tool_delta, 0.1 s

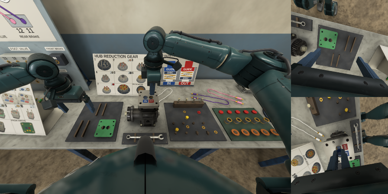R 30 299 329, 0 100 -1, 1 -1 -100, 10. L -297 349 261, 0 100 0, -100 0 0, 110. Base. Head 0 46. Camera 1324, 0 72 70, 100 0 0

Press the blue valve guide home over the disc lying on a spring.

R472496514501499500490 L500500500 B500500500 E499499
